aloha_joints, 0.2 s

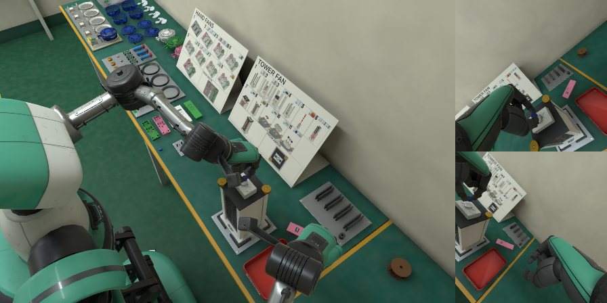R joints 76 89 -45 115 93 -76 13, 453 -356 333, 0 0 -100, 97 25 0, 5, tips 15 33 125, 15 61 126, 7 43 74, -10 40 66, -21 39 60. L joints 106 6 -80 93 63 -97 81, 475 -114 309, 0 1 -100, -100 3 0, 1, tips 15 -35 124, 16 -58 126, 7 -44 68, -10 -40 61, -21 -39 55. Torso joints 250. Base. Camera 214 -474 985, 31 53 -79, 84 -55 -4
[1.856, 0.109, -1.399, 1.622, 1.100, -1.686, 1.413, 0.01, 0.015, -0.035, 0.124, 0.016, -0.058, 0.126, 0.007, -0.044, 0.068, -0.010, -0.040, 0.061, -0.021, -0.039, 0.055, 1.323, 1.555, -0.777, 2.008, 1.616, -1.325, 0.221, 0.05, 0.015, 0.033, 0.125, 0.015, 0.061, 0.126, 0.007, 0.043, 0.074, -0.010, 0.040, 0.066, -0.021, 0.039, 0.060, 0.250, 0.000, 0.000, 0.000]

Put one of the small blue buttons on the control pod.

[1.827, 0.072, -1.430, 1.596, 1.060, -1.667, 1.457, 0.00, 0.015, -0.042, 0.122, 0.017, -0.050, 0.124, 0.007, -0.044, 0.069, -0.010, -0.040, 0.061, -0.020, -0.039, 0.055, 1.322, 1.553, -0.778, 2.008, 1.614, -1.324, 0.222, 0.05, 0.015, 0.032, 0.125, 0.015, 0.061, 0.126, 0.007, 0.043, 0.074, -0.010, 0.040, 0.066, -0.022, 0.039, 0.059, 0.250, 0.000, 0.000, 0.000]
